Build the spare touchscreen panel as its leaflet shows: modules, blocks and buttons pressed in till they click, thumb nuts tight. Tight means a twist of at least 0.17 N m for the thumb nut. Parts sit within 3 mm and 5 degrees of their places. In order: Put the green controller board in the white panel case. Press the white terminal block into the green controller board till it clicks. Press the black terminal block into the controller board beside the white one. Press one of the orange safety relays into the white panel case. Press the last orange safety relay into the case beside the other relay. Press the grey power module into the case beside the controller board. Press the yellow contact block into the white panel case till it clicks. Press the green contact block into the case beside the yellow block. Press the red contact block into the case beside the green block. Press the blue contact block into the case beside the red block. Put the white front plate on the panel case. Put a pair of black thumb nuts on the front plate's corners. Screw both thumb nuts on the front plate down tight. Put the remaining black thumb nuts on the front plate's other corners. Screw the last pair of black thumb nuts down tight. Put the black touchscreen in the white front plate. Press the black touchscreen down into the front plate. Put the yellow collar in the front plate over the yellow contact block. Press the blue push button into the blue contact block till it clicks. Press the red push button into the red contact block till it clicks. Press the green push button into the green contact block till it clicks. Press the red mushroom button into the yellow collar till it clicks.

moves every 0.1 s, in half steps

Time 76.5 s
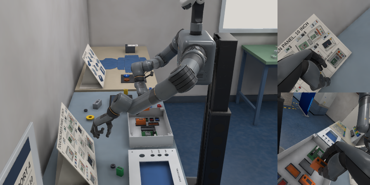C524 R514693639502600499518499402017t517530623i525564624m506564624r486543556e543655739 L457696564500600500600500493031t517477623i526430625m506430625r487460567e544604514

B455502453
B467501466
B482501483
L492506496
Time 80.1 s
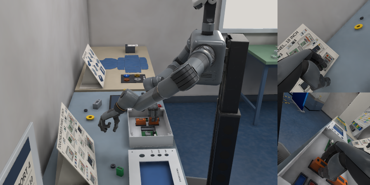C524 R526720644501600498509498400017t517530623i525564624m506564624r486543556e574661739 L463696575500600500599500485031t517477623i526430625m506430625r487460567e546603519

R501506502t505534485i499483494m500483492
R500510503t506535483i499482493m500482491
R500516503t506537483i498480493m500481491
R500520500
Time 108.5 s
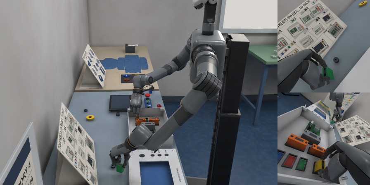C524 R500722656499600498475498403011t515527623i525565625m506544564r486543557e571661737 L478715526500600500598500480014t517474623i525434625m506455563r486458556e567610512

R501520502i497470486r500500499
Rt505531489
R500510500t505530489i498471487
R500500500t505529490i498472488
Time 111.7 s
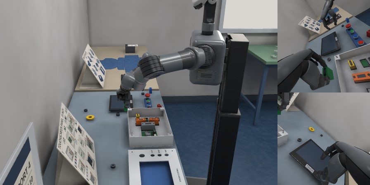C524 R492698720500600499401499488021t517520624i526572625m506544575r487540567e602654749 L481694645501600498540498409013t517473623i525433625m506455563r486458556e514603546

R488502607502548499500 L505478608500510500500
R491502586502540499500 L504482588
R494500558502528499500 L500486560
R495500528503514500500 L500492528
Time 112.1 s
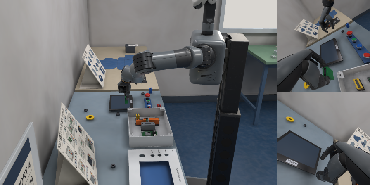C524 R490698737500600499401500514021t517520624i526572625m506544575r487540567e603656748 L481690663502600498538497407013t517473623i525433625m506455563r486458556e507603561

R498498507501504502500
hold
R500500497
hold
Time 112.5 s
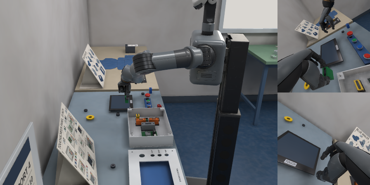C524 R490698737500600499401500515021t517520624i526572625m506544575r487540567e603656747 L481690663501600498538498408013t517473623i525433625m506455563r486458556e506604562

R501500502 L500500503
R501500502 B496500500
B484500500
L504498499 B468500502
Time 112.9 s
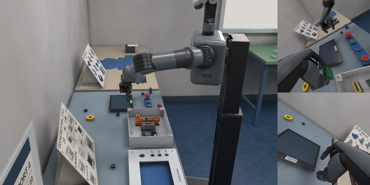C524 R495699739501600499401501517021t517520624i526572625m506544575r487540567e607656747 L485691665502600498537498407013t516473623i525433625m506455563r486458556e508604563

B456499508
B450499511
B451498509
B458498507
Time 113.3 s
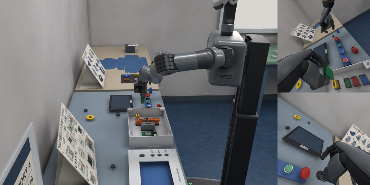C524 R518697734499600500401499516021t517520624i526572625m506544575r487540567e627656744 L508689659501600499538498407013t516473623i525433625m506455563r486458556e529604559

B471498505
B487498503
hold
hold
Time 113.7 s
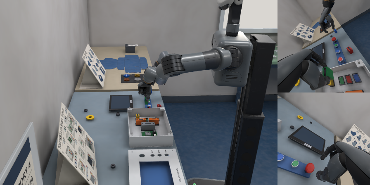C524 R521698732500600499401500514021t517520624i526572625m506544575r487540567e633656742 L512690657501600498539498408013t516473623i525433625m506455563r486458556e538604556

hold
hold
hold
hold
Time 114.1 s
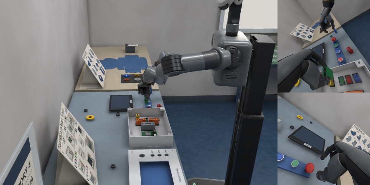C524 R521698732500600499401500515021t517520624i526572625m506544575r487540567e633656742 L512690658501600498538498408013t516473623i525433625m506455563r486458556e537604556

hold
hold
hold
L503524500 B500500500
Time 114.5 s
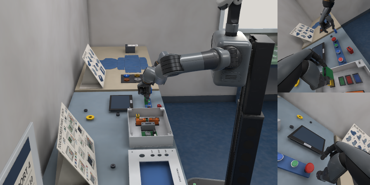C524 R521698732500600499401500515021t517520624i526572625m506544575r487540567e634656742 L512691658501600498538498408013t516473623i525433625m506455563r486458556e537604557

L503552500
L503582500
L500600500
L503590500
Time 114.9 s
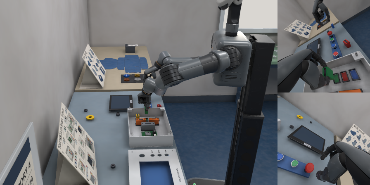C524 R521698732500600499401500515021t517520624i526572625m506544575r487540567e634656742 L512710658502600498538497408013t516473623i525433625m506455563r486458556e538617559

L504564499
L504532499
hold
hold
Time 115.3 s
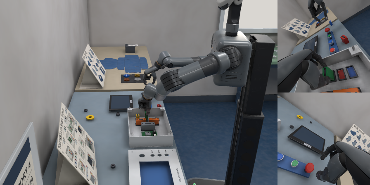C524 R521698732500600499401500515021t517520624i526572625m506544575r487540567e634656742 L513716658501600498538498408013t516473623i525433625m506455563r486458556e539624560

hold
hold
L500500500
L498500501
hold
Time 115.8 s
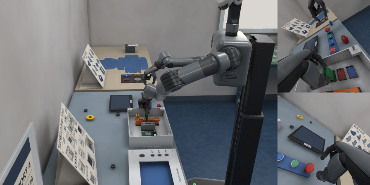C524 R521698732500600499401500515021t517520624i526572625m506544575r487540567e634656742 L512716658501600498538498408013t516473623i525433625m506455563r486458556e539624560

hold
hold
L499502498506500498500t504484496
L497504497510500494500
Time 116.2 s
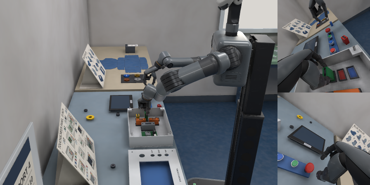C524 R521698732500600499401500515021t517520624i526572625m506544575r487540567e634656742 L512716658503600501538500408013t517473623i525433625m506455563r486458556e539624560

L496506495512500493500
L496508495512498493500
L497510497509498495500
L499510498
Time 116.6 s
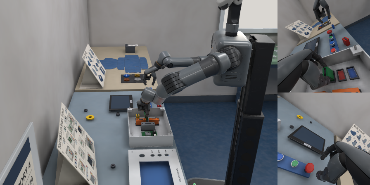C524 R521698732500600499401500515021t517520624i526572625m506544575r487540567e634656742 L512718658507599509539505408013t517474623i525433625m506455563r486458556e540626558

L500506497498500501500
L499502496495500504500
L503504500491500511500
L508506506489500515500
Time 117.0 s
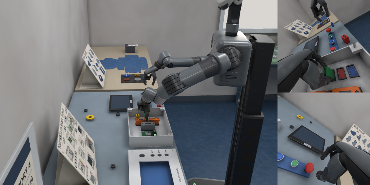C524 R521698732500600499401500515021t517520624i526572625m506544575r487540567e634656742 L512719657502600504539503408013t517474623i525433625m506455563r486458556e541628558

L507506505493500511500
hold
hold
L501510502t503480494i498520493
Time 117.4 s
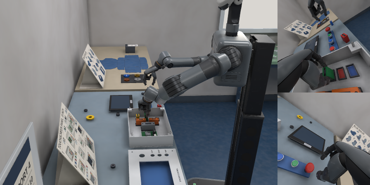C524 R521698732500600499401500515021t517520624i526572625m506544575r487540567e634656742 L512719658498600502539502408013t517474623i525434625m506455563r486458556e542630558

L503514500t505468488i498531486m500500501r500500501
L506518500t506464485i497534483
L506524500t507463484i497536482
L506528500m500500499
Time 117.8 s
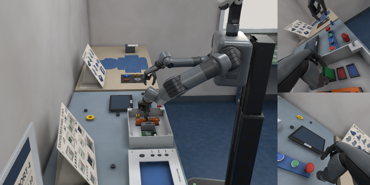C524 R521698732500600500401500515021t517520624i526572625m506544575r487540567e634656742 L511719658498600502539503408011t514472622i525434624m506455564r486457557e542631558

L506530500t507465485i497535483r500500499
L506530500i497534483
Lt507467487i497533484
L508516501
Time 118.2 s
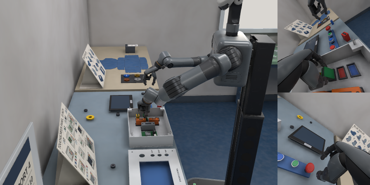C524 R521698732500600500401500515021t517520624i526572625m506544575r487540567e634656742 L511720658498600502539503408011t511472622i525435624m506455563r486458556e542632558

L510506499t508469488i497531486
L508502501t509470489i498530487e494490505
L508498501499502498500t509471489e494488505
Lt508472490i497529487
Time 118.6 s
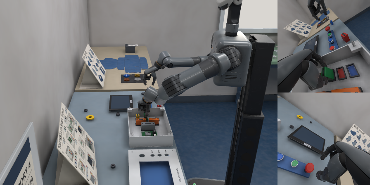C524 R521698732500600499401500515021t517520624i526572625m506544575r487540567e634656742 L512719658499600502539502408011t512472622i525434624m506455563r486458556e541630558

Li498528488
Lt508473491
Lt508474492i498527489
L503500500t508475492
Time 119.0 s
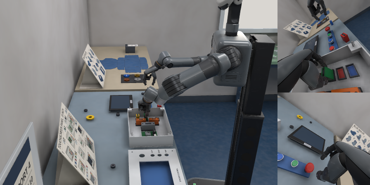C524 R521698732500600499401500515021t517520624i526572625m506544575r487540567e634656742 L512719658498600502539502408011t512472622i525435624m506455563r486458556e542630559

L503494500i498526489
L503488500
L500484500t507475492i498524490
L500484500
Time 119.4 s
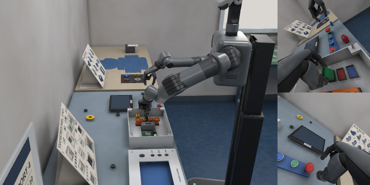C524 R521698732500600499401500515021t517520624i526572625m506544575r487540567e634656742 L512717658499600502539502408012t512473623i525435624m506455563r486458556e541628558

L500490500
hold
hold
L503502500499498508500
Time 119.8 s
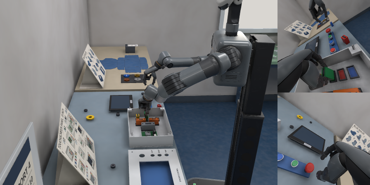C524 R521698732500600499401500515021t517520624i526572625m506544575r487540567e634656742 L512716658498600502539502408012t512473623i525435624m506455563r486458556e541627558

L504502502500496516500
L506502500500494518500
L506502500500494518500
L507502502500494518500
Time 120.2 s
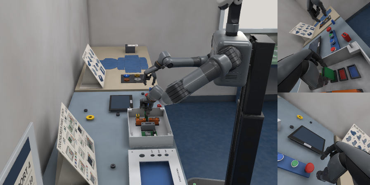C524 R521698732500600499401500515021t517520624i526572625m506544575r487540567e634656742 L513717658484599501542507410012t512473623i525435624m506455563r486458556e546635555

L504502502499494517500
L503502500499496511500
hold
L500500500
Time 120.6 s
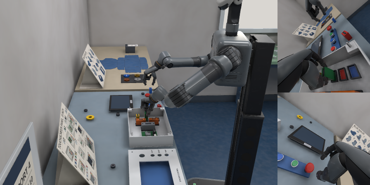C524 R521698732500600499401500515021t517520624i526572625m506544575r487540567e634656742 L513717658478597500544510411012t512473623i525435624m506455563r486458556e548640554

hold
hold
L502502499504500505500
L503504500505498509500
L503506497506496510500
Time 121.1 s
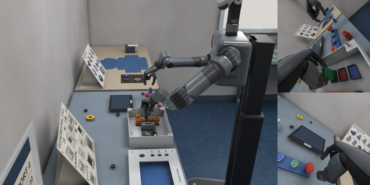C524 R521698732500600499401500515021t517520624i526572625m506544575r487540567e634656742 L513717658473596502544514411012t512473623i525435624m506455563r486458556e550642553

L503506497508498509500
L502508499505500506500
L502510499
L502506499499500498500
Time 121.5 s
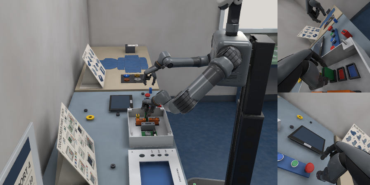C524 R521698732500600499401500515021t517520624i526572625m506544575r487540567e634656742 L514719658470595504544518412011t511472623i525435624m506455563r486458556e554647552

L503504497496500495500
L500504500494500490500
L494506502490500485500
L496508501493500488500
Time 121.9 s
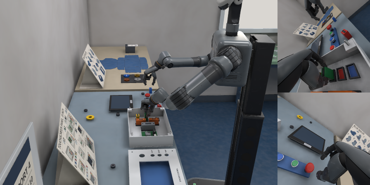C524 R521698732500600500401500515021t517520624i526572625m506544575r487540567e634656742 L513719658477597500545510411011t511472622i525435624m506455563r486458556e550643554

hold
L502506499t507474491i498525490
hold
L502506499
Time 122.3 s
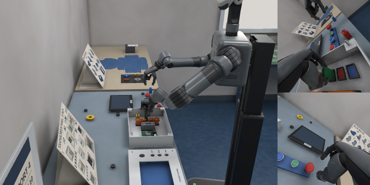C524 R521698732500600499401500515021t517520624i526572625m506544575r487540567e634656742 L513720658479598499545509411011t511472622i525435624m506455563r486458556e549642555

L500494500
L498482501
L500484500
hold
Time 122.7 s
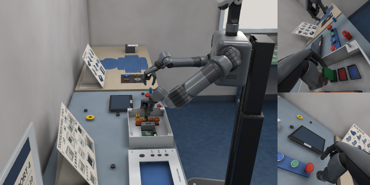C524 R521698732500600499401500515021t517520624i526572625m506544575r487540567e634656742 L513717658479598499545509411011t510472622i525435624m506455563r486458556e549641554

hold
hold
L500502500500496500500
L500504500502492499500e501506502
L500506500e501506502
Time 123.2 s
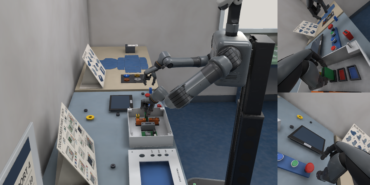C524 R521698732500600499401500515021t517520624i526572625m506544575r487540567e634656742 L513718658479598499548509413011t510472622i525435624m506455563r486458556e549641554

L500506500501498502500t508475492i498524490e504506502
L501504502501498502500
L501504502500498500500
L499502498500500500500
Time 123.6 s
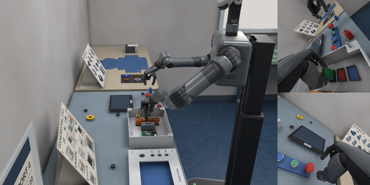C524 R521698732500600499401500515021t517520624i526572625m506544575r487540567e634656742 L513719658479598499549510414011t510472622i525435624m506455563r486458556e550642555

L499500498500504500500
L502500499500500500500
hold
L501500502
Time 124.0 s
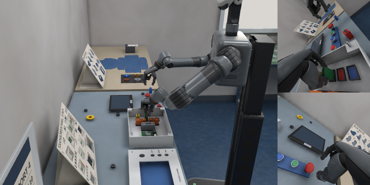C524 R521698732500600499401500515021t517520624i526572625m506544575r487540567e634656742 L513719658479598499549510413011t510472622i525435624m506455563r486458556e550643555

L500500503500502500500
L497500500
L497502497500498500500
L502502499500498500500
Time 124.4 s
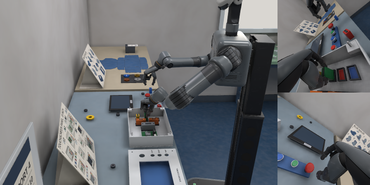C524 R521698732500600499401500515021t517520624i526572625m506544575r487540567e634656742 L513719658479598499549510413011t510472622i525435624m506455563r486458556e550642555

L504502499500502500500
L501502502
L498500504500498500500
L497500500500498500500
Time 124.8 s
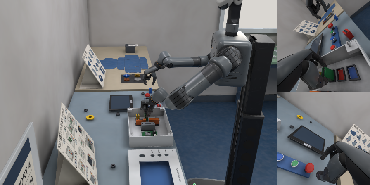C524 R521698732500600499401500515021t517520624i526572625m506544575r487540567e634656742 L513720658479598499549510413011t510472622i525435624m506455563r486458556e550643555

L497500497500502500500
L499502498
L501502502
L503502500500498500500
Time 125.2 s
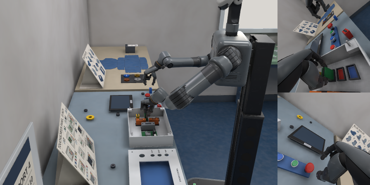C524 R521698732500600499401500515021t517520624i526572625m506544575r487540567e634656742 L513720658479598499548510413011t510472622i525435624m506455563r486458556e550643555

hold
hold
hold
L500504500t509475492i498525490
L500508500
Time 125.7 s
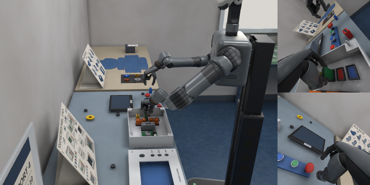C524 R521698732500600499401500515021t517520624i526572625m506544575r487540567e634656742 L513720658479598499549510413011t510472622i525435624m506455563r486458556e550643555

L500512500
L500516500
L500520500
L500522500
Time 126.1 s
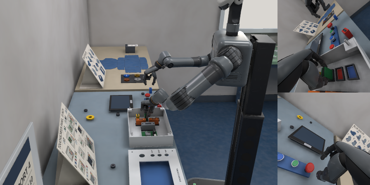C524 R521698732500600500401500515021t517520624i526572625m506544575r487540567e634656742 L513721658478598500549511413011t510472622i525435624m506455563r486458556e551644555

L499524498
L499520498
L499512498
L499502498
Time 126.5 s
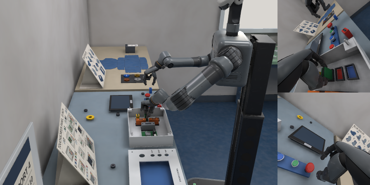C524 R521698732500600500401500515021t517520624i526572625m506544575r487540567e634656742 L513721658478598500549510413011t510472622i525435624m506455563r486458556e551644555

L499498498
L500496500
L500494500
hold
hold
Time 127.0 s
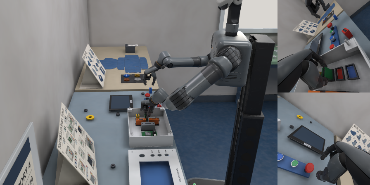C524 R521698732500600499401500515021t517520624i526572625m506544575r487540567e634656742 L513721658479598499549510413012t511473622i525435624m506455563r486458556e550644555

R503504510500514500500t500495500i500505500 L500498500t504487497i499512496
R505510522500530500500 L500500500t500499500i500500501
R506514532500544500500 Lt500501500i500499500
R508518540500556500500 L500498500t500501500i500498500
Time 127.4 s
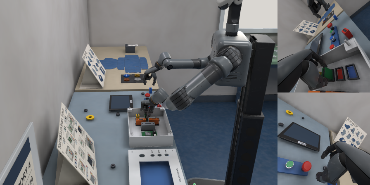C524 R522700737500600499406500535027t517516624i526576625m506544575r487540567e634659739 L513721658479598499549510413014t510475623i525434625m506455563r486458556e551644555

R506522545500562500500 L500492500t500501499i500498499
R506522545500564500500 L500480500t500502500i500498500
R509520545500564500500 L500466500t503505500i500495500m500501504r500501504e485474494
R509518545502564499500 L501452502t505504501i500496500m500502507r500502506
